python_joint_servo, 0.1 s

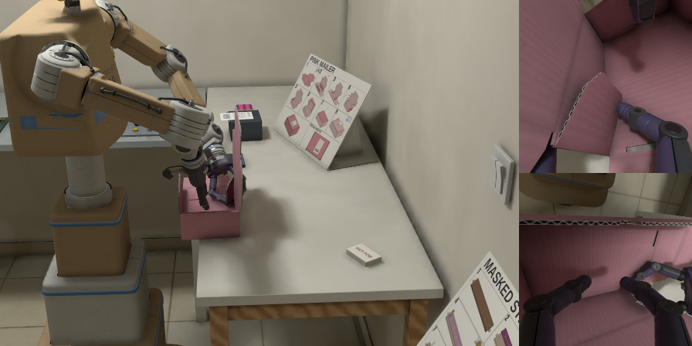R joints 71 13 -105 103 -50 -29 75, 320 -5 69, 16 38 -91, -9 93 37, 34, tips 0 -25 146, 0 25 147. L joints 48 38 -103 79 3 14 107, 391 91 24, 29 -82 -50, -89 -3 -46, 30, tips 0 22 144, 0 -25 147. Torso joints 587. Base. Camera 413 -1844 960, 3 91 -41, 100 -4 -1
right.servo_j([1.246, 0.224, -1.824, 1.790, -0.868, -0.506, 1.303])
right.gripper.move(0.034)
right.move_thumb(0.000, -0.025, 0.146)
right.move_index(0.000, 0.025, 0.147)
left.servo_j([0.832, 0.657, -1.790, 1.387, 0.048, 0.249, 1.871])
left.gripper.move(0.030)
left.move_thumb(0.000, 0.022, 0.144)
left.move_index(0.000, -0.025, 0.147)
torso.move(0.587)
base.move(0.000, 0.000, 0.000)

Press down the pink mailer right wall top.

right.servo_j([1.157, 0.244, -1.867, 1.693, -0.673, -0.485, 1.119])
right.move_index(0.000, 0.025, 0.146)
left.servo_j([0.818, 0.646, -1.795, 1.374, 0.047, 0.245, 1.870])
left.gripper.move(0.060)
left.move_thumb(0.000, 0.051, 0.148)
left.move_index(0.000, -0.026, 0.147)
torso.move(0.586)
